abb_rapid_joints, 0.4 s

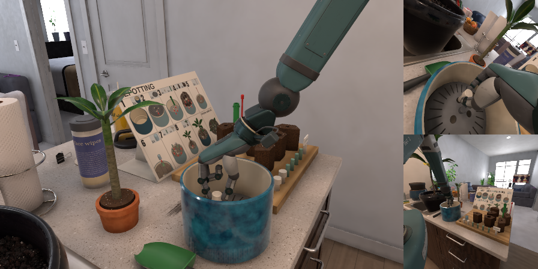R joints -55 39 112 -8 13, 366 481 1019, -10 10 -99, 71 71 0, 9, tips 15 29 124, 15 61 126, 7 45 62. Torso joints 790. Base. Camera -84 759 1358, 82 -45 -36, -49 -87 -3
MoveAbsJ [-55.3,39.0,111.5,-8.4,13.0], vmax, fine, tool0;
g_MoveTo 9.1;
Set_thumb [15.1,28.9,124.1];
Set_index [15.4,61.0,125.6];
Set_middle [6.8,45.0,62.3];
Set_torso [789.5];
Set_base [0.0,0.0,0.0];

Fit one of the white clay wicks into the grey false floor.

MoveAbsJ [-55.3,43.7,110.2,-11.7,13.0], vmax, fine, tool0;
g_MoveTo 0.0;
Set_thumb [15.4,36.5,122.5];
Set_index [16.4,53.6,123.4];
Set_middle [6.8,45.0,62.2];
